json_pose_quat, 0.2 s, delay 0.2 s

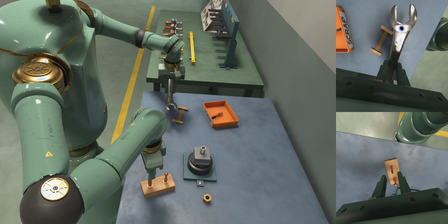R 314 -301 115, 1 1 -100, -24 97 0, 30. L 423 116 122, 0 1 -100, -99 10 1, 23. Base. Camera 296 -739 740, 11 75 -65, 99 -10 5
{"right": {"position": [0.314, -0.301, 0.115], "rotation": [0.005, -0.120, 0.993, 0.003], "gripper": 0.030}, "left": {"position": [0.423, 0.116, 0.122], "rotation": [0.000, -0.669, 0.743, 0.004], "gripper": 0.023}, "base": [0.000, 0.000, 0.000]}

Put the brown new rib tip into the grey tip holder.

{"right": {"position": [0.314, -0.300, 0.090], "rotation": [0.005, -0.116, 0.993, 0.003]}, "left": {"position": [0.423, 0.116, 0.123], "gripper": 0.000}}
